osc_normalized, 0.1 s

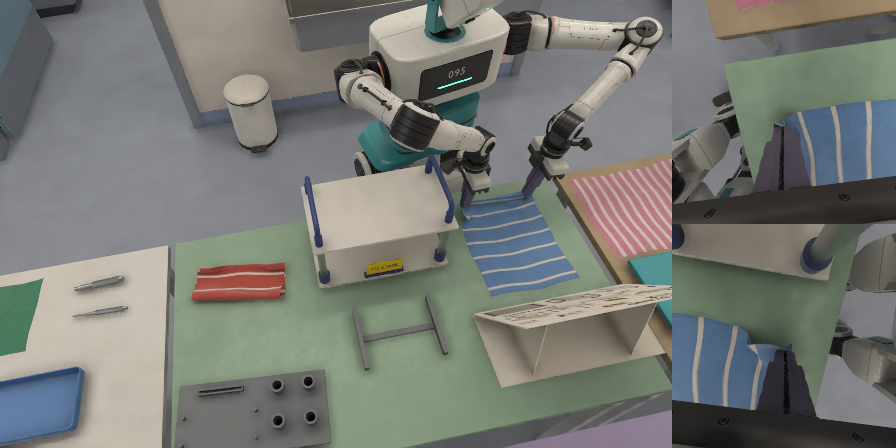R 293 13 36, 0 4 -100, -98 18 1, 3. L 331 206 37, -3 -11 -99, 98 -19 -1, 2. Base. Camera 962 -616 1142, -55 18 -81, 37 93 -5

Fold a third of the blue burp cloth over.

[0.092, -0.018, 0.070, -0.001, 0.012, 0.000, 0.94, 0.092, -0.017, 0.073, 0.001, 0.011, 0.000, 0.94, 0.000, 0.000, 0.000]
